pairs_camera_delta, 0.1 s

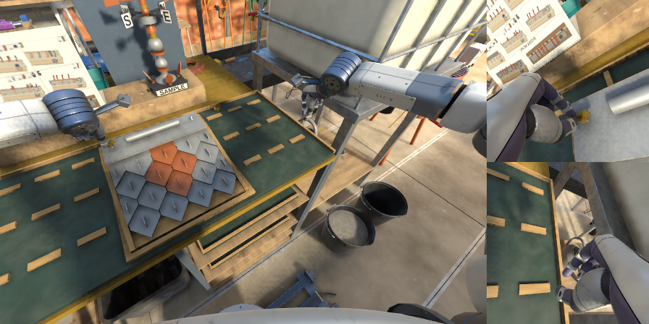R 221 -169 697, 0 65 76, -3 -76 65, 6, tips 15 32 124, 15 62 125, 6 44 75, -10 40 66, -21 39 60. L -427 -59 595, -12 59 80, 68 63 -37, 0, tips 16 -41 124, 18 -54 125, 6 -45 63, -10 -43 56, -22 -42 51. Base. Camera 559, 0 -65 -76

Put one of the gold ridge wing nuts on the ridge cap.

R: position x=+0 y=+0 z=+0 grip=+1 thumb thumb_x=+0 thumb_y=+0 thumb_z=+0 index index_x=+0 index_y=+0 index_z=+0 middle middle_x=+0 middle_y=+0 middle_z=+0 ring ring_x=+0 ring_y=+0 ring_z=+0 little little_x=+0 little_y=+0 little_z=-1 | L: position x=-1 y=+4 z=+4 rotation rx=+0.0 ry=+1.2 rz=+1.3 thumb thumb_x=+1 thumb_y=-11 thumb_z=-4 index index_x=+1 index_y=+14 index_z=-6 middle middle_x=+0 middle_y=+0 middle_z=+1 ring ring_x=+0 ring_y=+0 ring_z=+0 little little_x=+0 little_y=+0 little_z=+0 | base forward=+0 left=+0 turn_left=+0.0
